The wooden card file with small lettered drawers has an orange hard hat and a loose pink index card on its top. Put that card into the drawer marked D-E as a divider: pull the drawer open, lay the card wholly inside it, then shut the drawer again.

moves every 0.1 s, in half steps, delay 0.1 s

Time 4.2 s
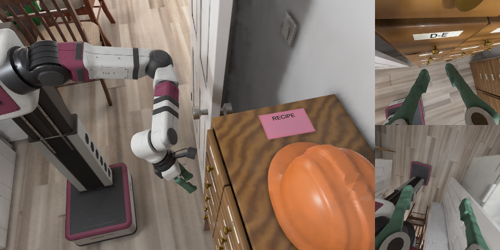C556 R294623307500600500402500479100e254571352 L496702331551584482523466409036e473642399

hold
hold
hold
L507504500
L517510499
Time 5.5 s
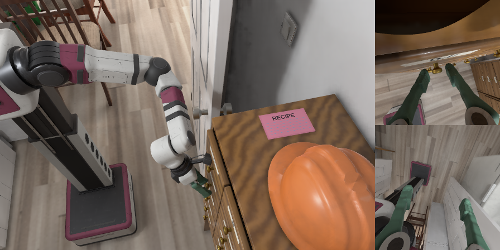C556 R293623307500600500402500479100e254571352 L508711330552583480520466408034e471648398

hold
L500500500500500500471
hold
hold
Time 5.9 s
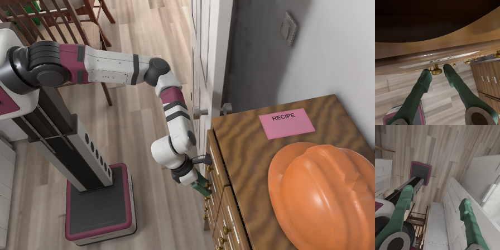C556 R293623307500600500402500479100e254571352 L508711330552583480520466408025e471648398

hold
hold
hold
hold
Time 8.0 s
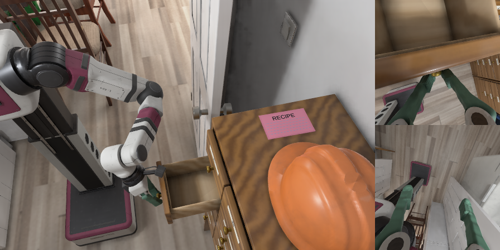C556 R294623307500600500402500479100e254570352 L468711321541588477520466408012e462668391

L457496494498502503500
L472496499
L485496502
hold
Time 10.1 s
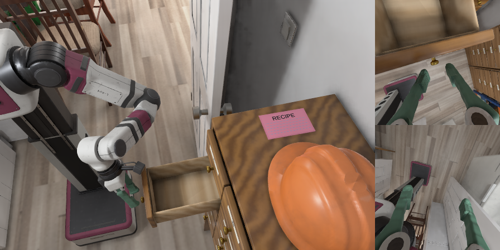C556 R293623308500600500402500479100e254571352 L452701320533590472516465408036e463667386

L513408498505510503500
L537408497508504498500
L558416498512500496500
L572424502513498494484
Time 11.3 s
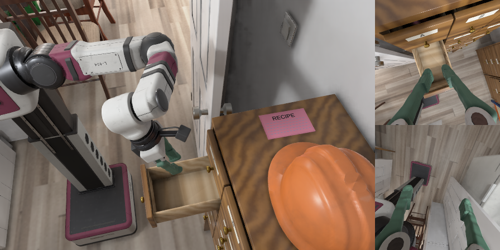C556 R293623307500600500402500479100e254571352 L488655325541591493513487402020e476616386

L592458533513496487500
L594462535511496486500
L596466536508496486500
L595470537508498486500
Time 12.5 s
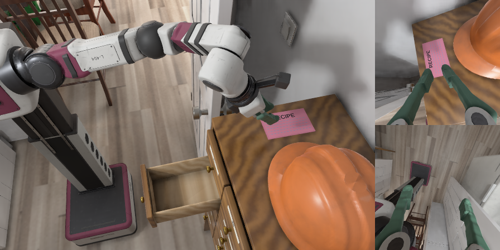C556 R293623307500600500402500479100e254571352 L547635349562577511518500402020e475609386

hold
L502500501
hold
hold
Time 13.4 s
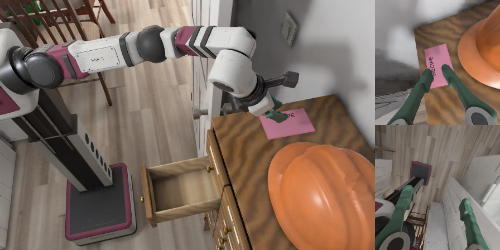C556 R293623307500600500402500479100e254571352 L552637351564576512518500402020e476612385

L541538509
L530534505
L518526504
L512520503
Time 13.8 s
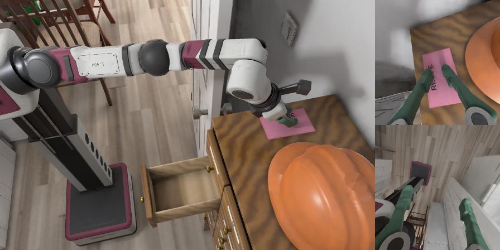C556 R294623307500600500402500479100e254571352 L561646353564576512519500402020e477616378

L508516503
L498512499500500500500
L489512495500500504500
L473512486499500509500
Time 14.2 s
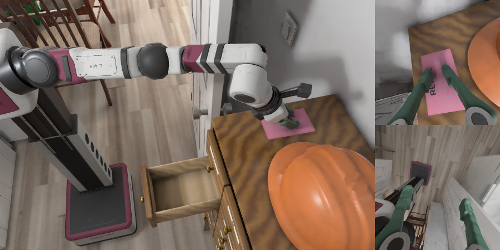C556 R293623307500600500402500479100e254571352 L562648353565575512519500402020e477617377

L457512478499498513500
L442514471497498517500
L434514466497500520500
L432514465497500520500
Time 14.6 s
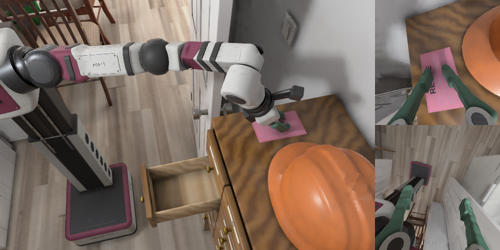C556 R293623308500600500402500479100e254571352 L555648351560579511520499402020e477617381

L434514462497498520500
L436514463497498520500
L435514464497500520500
L436514467497500520500
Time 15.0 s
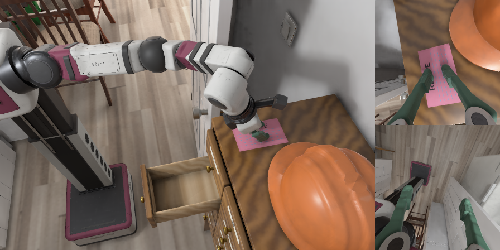C556 R293623308500600500402500479100e254571352 L540649344549586510521499402020e477617382

L435514469497498520500
L438512471498498518500
L446512474498500515500
L460512478499500513500
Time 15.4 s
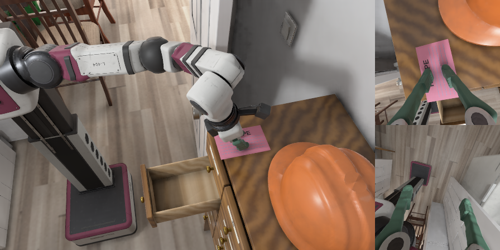C556 R293623308500600500402500479100e254571352 L527649338540591509522500402020e477617381

L473512486500500512500
hold
L496512495
hold
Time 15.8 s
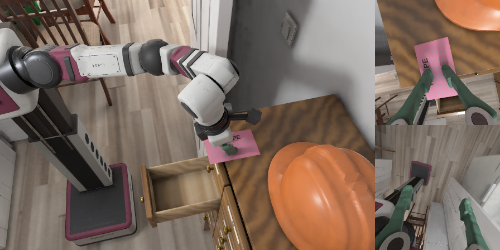C556 R293623308500600500402500479100e254571352 L521649335535594508522500402020e477618380

hold
L492510502501500503540
L484510507501500503540
L483504508501500503540
L483498508501500503540
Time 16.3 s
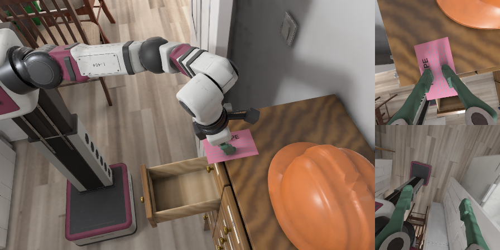C556 R293623307500600500402500479100e254570352 L520649336534594507522499402020e477617382

L487488506502500501540
L489482503502500501540
L484484499500502500540
L479490496500502500540
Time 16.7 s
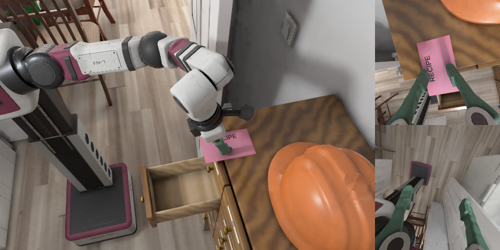C556 R293623308500600500402500479100e254570352 L517647337533594508522500402042e476614384

L476498497500502500538
L478504498
L484514499
L491522499
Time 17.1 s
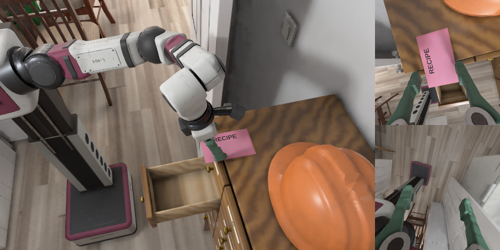C556 R293623307500600500402500479100e254570352 L512646336534594507520500402078e476612386

L496524500
L498522499
L500512500
hold
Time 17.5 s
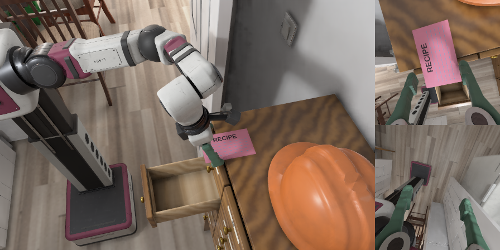C556 R293623307500600500402500479100e254571352 L511651336534594507520500402089e476613388

hold
L500500500499500502486
L500500500
L500500500500500500500
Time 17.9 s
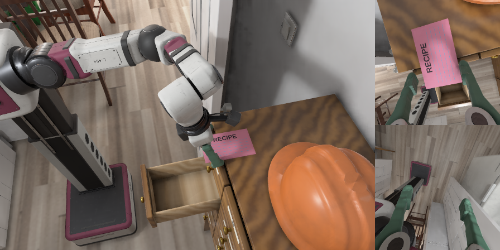C556 R293623307500600500402500479100e254571352 L511651336533594507520500402089e476613388

hold
hold
hold
hold
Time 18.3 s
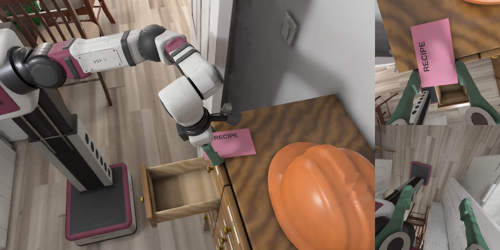C556 R293623307500600500402500479100e254571352 L511651336533594507520500402076e476613388

hold
L496492500
L492484497
L490482496
L492484497
L496490500
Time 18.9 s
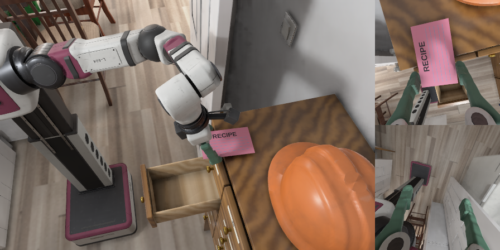C556 R293623307500600500402500479100e254571352 L510649336533594507520500402076e476612387

L497496501
hold
hold
L492498497
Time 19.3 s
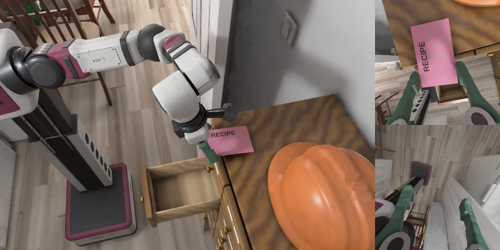C556 R293623307500600500402500479100e254571352 L509647335534594507520500402076e476612387

L480496495498502499500
L460492489497504501500
L442488483496504500500
L427494478493504500500
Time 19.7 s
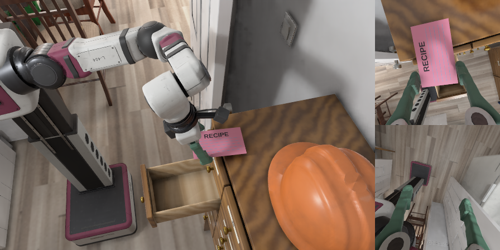C556 R294623307500600500402500479100e254570352 L503646334534594505518498402076e475610388

L418508477493506503500
L419528478493506507500
L430548480494504510500
L445566482495500511500
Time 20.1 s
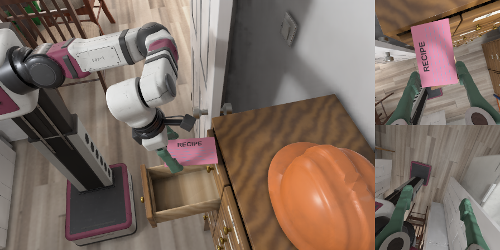C556 R293623307500600500402500479100e254570352 L485650329532595499515494401076e475611387

L461578483497500512500
L478586486499498513500
L491588492502496513500
L505588496502496508500
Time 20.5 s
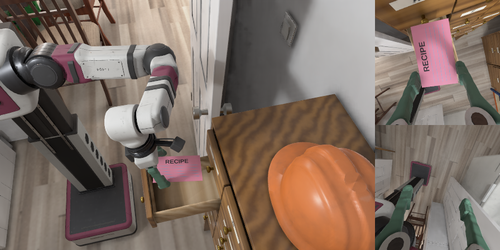C556 R293623307500600500402500479100e254571352 L478667326524597498516494402076e477624384

L517586499504496505500
L533580504504494500500
L543576506504496498500
L552570511506496494500
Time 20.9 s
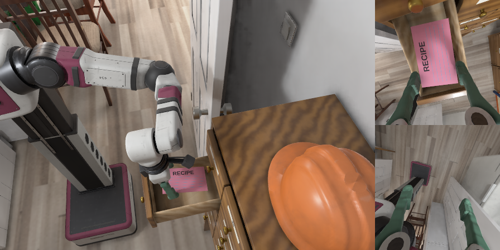C556 R293623307500600500402500479100e254571352 L483686326521598502520497402076e475638384

L558564512505498491500
L555556513504500490500
L549548512503500492500
L541540509503500492500
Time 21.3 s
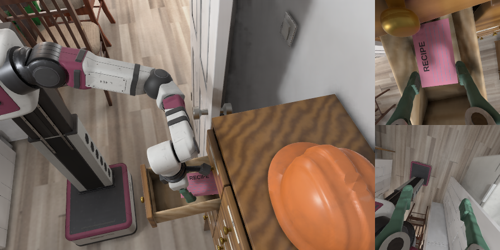C556 R293623307500600500402500479100e254571352 L495700329526596506522500402076e473647385

L534534507501500494500
L523524505500502496500
L515520502500502496500
L508520503499500497500
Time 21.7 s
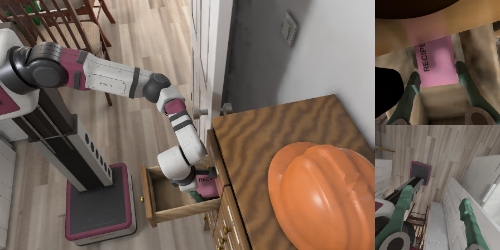C556 R293623307500600500402500479100e254571352 L502707330529595507521501402076e472651384

L502522501
L498522499499500502500
L500518500499500502511
L500510500
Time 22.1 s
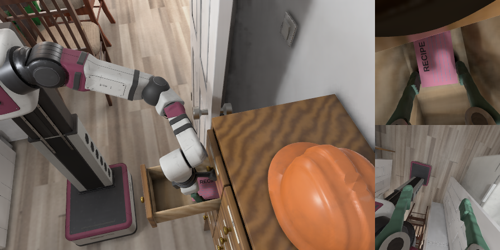C556 R293623307500600500402500479100e254571352 L502712330529596506521500402076e471653384

hold
hold
hold
hold
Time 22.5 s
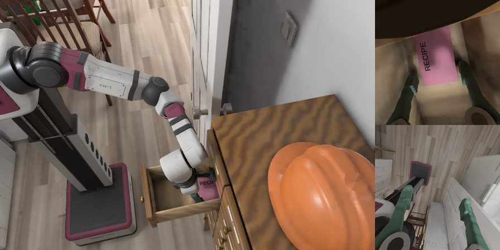C556 R293623307500600500402500479100e254571352 L502712330529596506521500402087e470654384

hold
hold
L500490500
L498480499
L497472498
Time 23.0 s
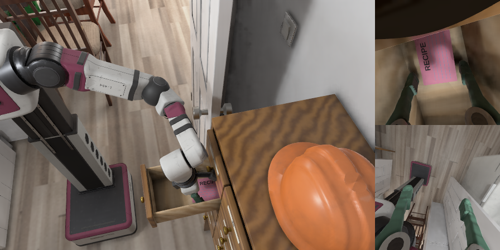C556 R293623307500600500402500479100e254571352 L502711330529596506521500402087e471654384

L494464499499500502460
L483462497498504503460
L472460492497508505460
L456452487496512507500
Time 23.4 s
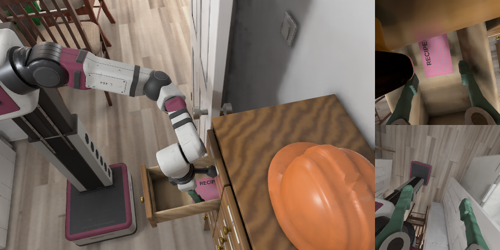C556 R293623307500600500402500479100e254571352 L499704329528596504519499402087e472649385

L443442481495516509500
L430436476494518510460
L422436473492518509460
L415442473489520510460
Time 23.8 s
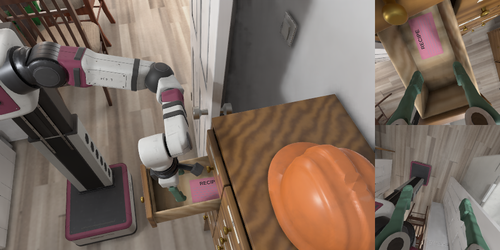C556 R293623307500600500402500479100e254570352 L486691325522597497507495400061e475642386

L409448472488522512460
L405460474485522512468
L403472478483522513500
L407492483483524513500
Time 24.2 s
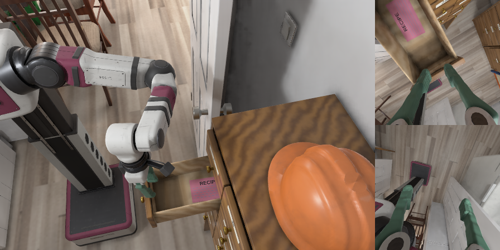C556 R293623307500600500402500479100e254570352 L466681320514598484492485401025e476638384

L419512487483524513500
L439536493485522509500
L460552496486518508500
L483560501488516504500
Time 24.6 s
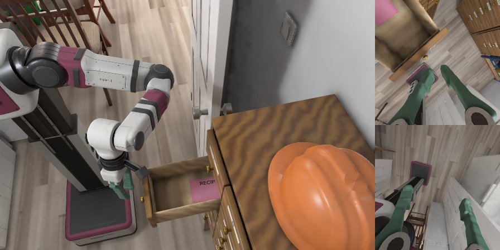C556 R293623307500600500402500479100e254570352 L450685317504596471477473407016e474643385

L501558506490514501500
L507546507494510499500
L510528506
L517514503498502499500
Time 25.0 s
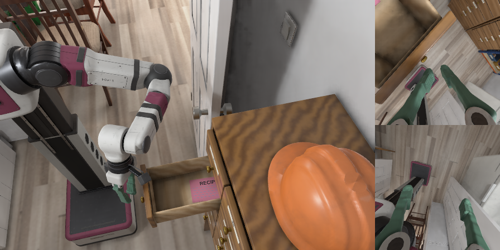C556 R293623308500600500402500479100e254571352 L450696318501594466469467411016e472649392

L526504504
L539500510501498494500
L551500513503494488500
L568500516505492480500
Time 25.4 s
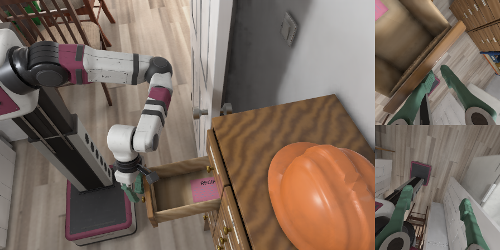C556 R293623307500600500402500479100e254571352 L456697320502594466468468411016e473645395

L583500518506490475500
L588500521505490473500
L588500521506490471500
L588498521507490469500
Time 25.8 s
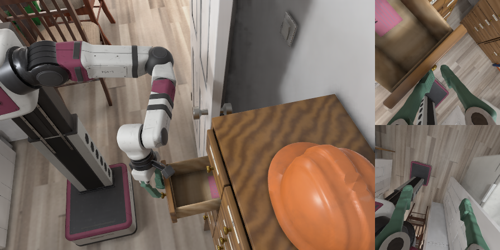C556 R293623307500600500402500479100e254571352 L474697323524593470470478407016e474637397

L586498520508488468500
L584498519507488466500
L581500517507488466500
L571500518508488472500
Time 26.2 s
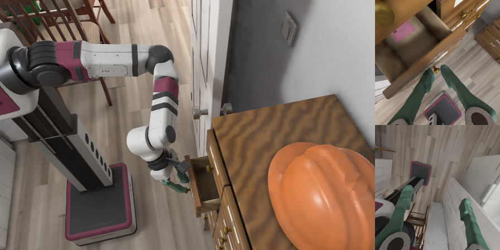C556 R293623307500600500402500479100e254570352 L493697328548585478474490404016e474636398

L559500515506492478500
L546500512502496485500
L535500508500498493500
L526498507
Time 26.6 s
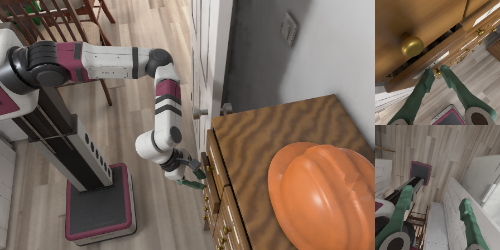C556 R293623307500600500402500479100e254571352 L505697330560578484478496402016e474639397

L520500505
L512500503
hold
hold
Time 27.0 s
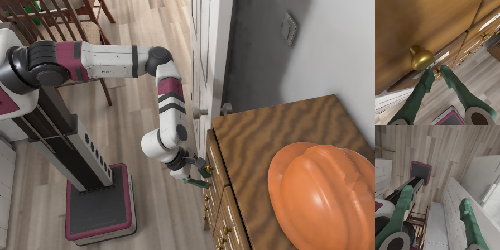C556 R293623307500600500402500479100e254571352 L508697331560578484479496402016e474638398

hold
L494500499
L482498496500500500540
L459494491501502503540
L437490484499502506540
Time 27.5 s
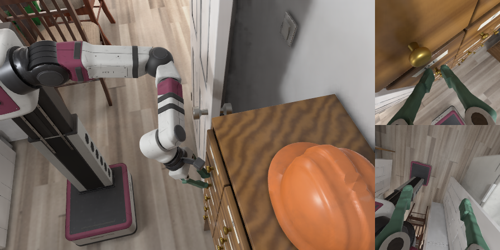C556 R293623307500600500402500479100e254571352 L506697331561578484479496402016e474638397

L418482480496504514540
L409476479495508523540
L416476481495508523540
L431480483497508520540
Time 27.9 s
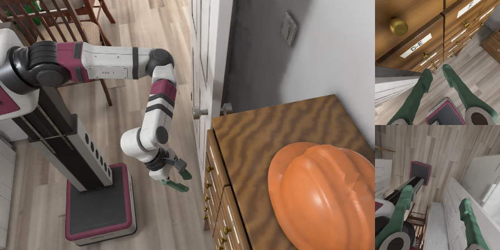C556 R293623307500600500402500479100e254571352 L490693327552583480476492403028e474637396

L452488489498506515540
L471494494498504511540
L488498497499502506540
L496498500499500502537
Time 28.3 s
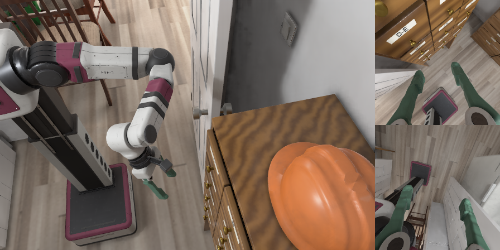C556 R293623307500600500402500479100e254571352 L479690325543587476473488405059e475636394

hold
L500500500
hold
hold
